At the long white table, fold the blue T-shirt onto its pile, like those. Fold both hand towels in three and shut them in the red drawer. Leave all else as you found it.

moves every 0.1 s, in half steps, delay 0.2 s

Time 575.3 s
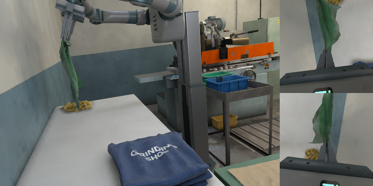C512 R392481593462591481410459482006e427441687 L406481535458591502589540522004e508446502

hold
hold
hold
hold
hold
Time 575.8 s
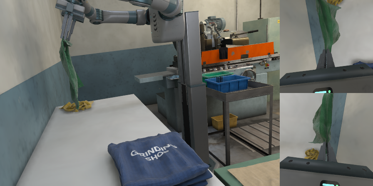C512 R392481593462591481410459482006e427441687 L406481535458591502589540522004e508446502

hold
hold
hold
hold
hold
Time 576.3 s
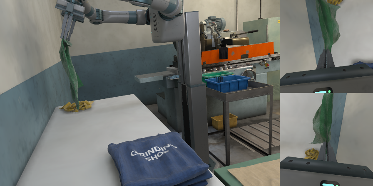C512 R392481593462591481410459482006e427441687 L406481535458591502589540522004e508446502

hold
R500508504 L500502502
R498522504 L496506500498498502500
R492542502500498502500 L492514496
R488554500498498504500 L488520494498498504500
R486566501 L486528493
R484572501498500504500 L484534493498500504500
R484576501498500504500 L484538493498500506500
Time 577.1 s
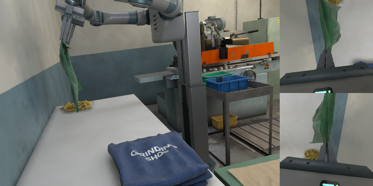C512 R390490592461590481411458482006e426446688 L404485534457590501588542523004e508447502

R482578501498500506500 L482540495
R482578501 L482544495498498506500e496520502
R482578501498500506500 L482548497
R482574501 L482550497498500506500
R482568503498500504500 L484548497
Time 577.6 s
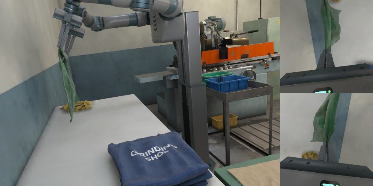C512 R386506592459589480412455482006e426456689 L399494532454589499587545522004e508451502

R484556503500500504500 L486542497
R488542502500500504500 L490532496500498504500
R494526504
L500506500
hold
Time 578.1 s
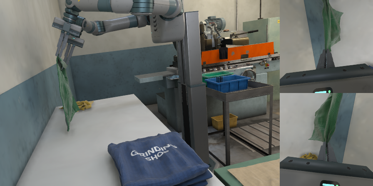C512 R383518591457588480413453483006e427463689 L396503531452588500586547522004e508456502

hold
hold
hold
R500496504
hold
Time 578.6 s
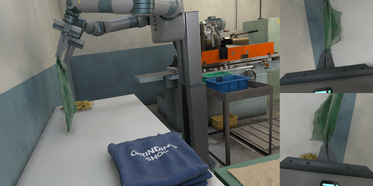C512 R383518591457588479413453483006e427463689 L396503531452588499585547523004e508456502

hold
hold
hold
hold
hold
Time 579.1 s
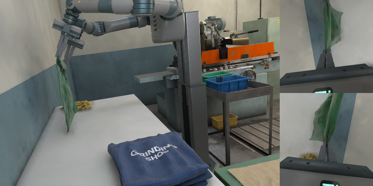C512 R383518591457588480413453483006e427463689 L396503531452588500585547523004e508456502

hold
hold
hold
hold
hold
hold
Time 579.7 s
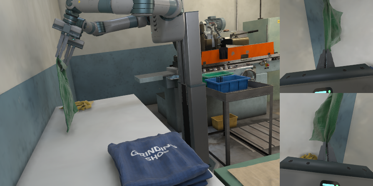C512 R383518591457588480413453483006e427463689 L396503531452588500585547523004e508456502

hold
hold
hold
hold
hold
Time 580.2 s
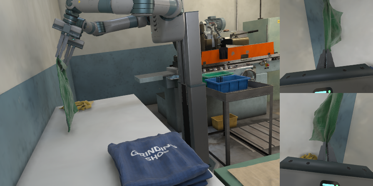C512 R383518591457588480413453483006e427463689 L396503531452588499585547523004e508456502

hold
hold
hold
hold
hold
hold
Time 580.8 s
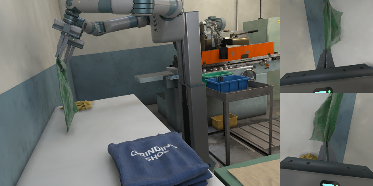C512 R383518591457588480413453483006e427463689 L396503531452588499585547523004e508456502

hold
hold
R502510506 L504508502498500500500
R502526506 L504524502
R506548506 L508548504498500498500
R510564506502500498500 L514564503500500498500
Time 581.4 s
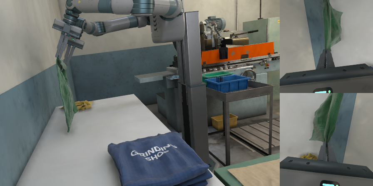C512 R383520591457588480413453483006e427464689 L396505531452588499585547522004e508457502

R520576509502500496500 L524574507500500496500e508526498
R532580511502500494500 L536578509500500494500
R551574516502500494500 L552574512500500494500
R565566520502500492500 L567566516502500492500
R575558523504500492500 L577558519502500492500
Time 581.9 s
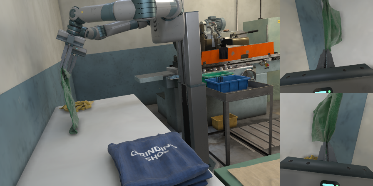C512 R387535592459589480412456482006e428472690 L401520533455589499587544522004e511462501

R581554523504500490500 L583552521504500490500
R583554523504500492500 L583552519502500490500
R581554521504500492500 L583554519502500490500
R579558521504500492500 L581556517502500490500e536512489
R577558521502500492500 L579556519502500492500e536508489
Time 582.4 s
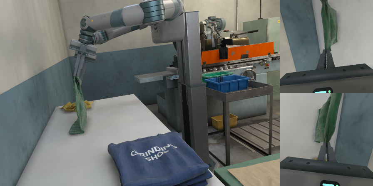C512 R403547596464592481410461481006e429480694 L416532536460592501589539522004e519466498

R577560521502500492500 L577556517502500492500e534510491
R577560521502500492500e516552507 L577558519502500492500
R577560521504500492500 L579558519502500492500
R575560521504500492500 L577558519502500492500
R575558519 L577556517
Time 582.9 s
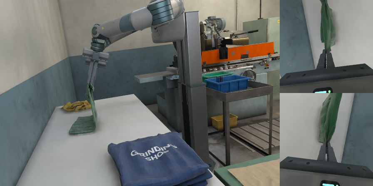C512 R418559599469594482408466481006e432490696 L431544540465594502591534522004e528469495

R575560519502500494500 L579558517502500492500
R575560521502500494500 L579558519
R575560521502500492500 L579558519502500492500
R573558521502500492500 L577558519
R573556519502500492500 L577560517502500492500
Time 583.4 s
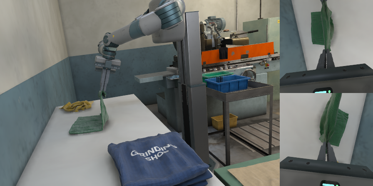C512 R433572603473595483407470481006e436499697 L446557543469595503593530522004e536472494

R573556519502500494500 L577560517500500492500e524510497
R571556517504500494500 L579560517502500492500
R573558519504498494500 L577560517500500492500
R573556519502498492500 L577560517502500492500
R573558519502498492500 L579560517
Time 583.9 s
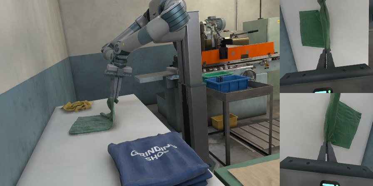C512 R448584606478596485405475480006e440508698 L461569546473596504594525523004e541475493

R571556519502500492500 L577560519502500494500
R567554518502500494500 L577558519502500494500
R565550518502500494500 L575558519502500492500
R561546516502500494500 L575560517
R555540514502500494500 L575560517500500494500
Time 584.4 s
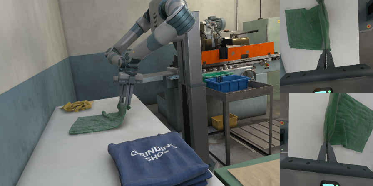C512 R462595609482597485404480479006e446517699 L477582550478597506595521523004e547479494

R551536514502500494500 L575560519500500494500
R544530512 L575558519e512520506
R540526513502500496500 L575558519502500494500
R536524511502500496500 L575558519
R532520509502500496500 L573556517502502496500
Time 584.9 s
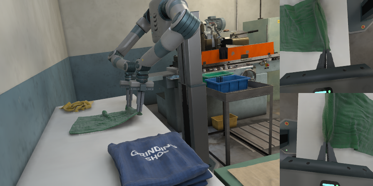C512 R472603611486598486404483479006e451523699 L492595553481598506596517523004e551484495

R528516509502500496500 L569552518500502496500
R522510507 L557542514
R514506505500500498500 L544532512
R508502504500500498500 L528518509500500498500
hold
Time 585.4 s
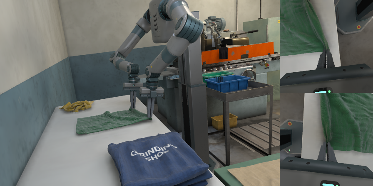C512 R477606613488598487403485479006e454526699 L504605556483598506596515522004e554488496

R502500504 L506502502
hold
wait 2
R506500504 L502498500500498498500
R512500506500500498500
R522498509500500496500 L502498500500498496500
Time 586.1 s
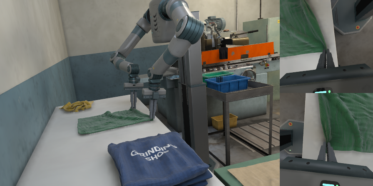C512 R478607613488598487403486479006e454526699 L506606556484598507596514522004e555489496

R528498513502500496500 L504498500500500496500
R532498513502500496500 L504498502500500496500
R532498513502500496500 L504498502500500496500
R528498511 L504496502500500496500
R524498509502500496500
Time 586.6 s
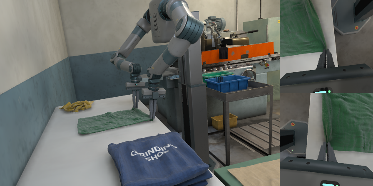C512 R483606614491599487403488479006e455527700 L506606556486599507597512523004e554489496

hold
hold
R504498504
L502498502500500498500
hold
hold
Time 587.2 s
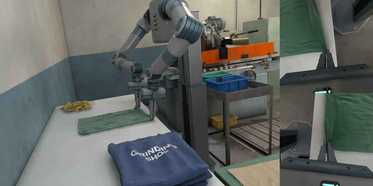C512 R486606615492599488403490479006e456528700 L506606556487599507597511523004e554488496

hold
R498492500500500498500 L496490500502502496500
R494482500500500494500 L492480500502502494500
R488472498502500490500 L484468499504502490500
R482464497503498486500 L478458497503500486500
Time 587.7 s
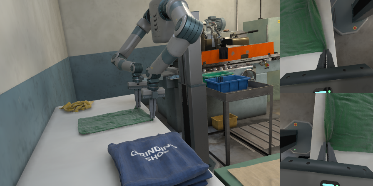C512 R486606615493599488403490479006e456528700 L506606556489599508597509523004e554488496

R478460495503498482500 L470452495503500482500
R472458493503498480500 L466448495505502480500
R468458493503500480500 L462450493505502480500
R466458493505500480500 L460450493505502480500
R464460491505500482500 L456454492503500480500
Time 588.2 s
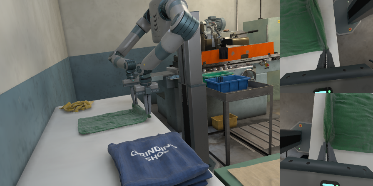C512 R480598614505599490403503478006e450522701 L500596555501599511598497522004e548484495

R462464491503498482500 L454456490503500482500
R458468490503498482500 L452460490503502482500
R456472490503498482500 L448466488503502482500
R454478490503500482500 L446474488503502482500
R454486490503500482500 L444484488503502482500
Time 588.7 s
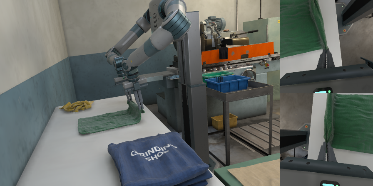C512 R472591612518598493404516477006e445516699 L490588552514598514596483521004e539482496

R456500490503500482500 L443498486503500482500
R456510490503498482500 L444512488503500482500
R458520492503498484500 L446524488503500484500e427524531
R460524491503500486500 L450532490503502486500
R462528491504500488500 L454536490502502488500
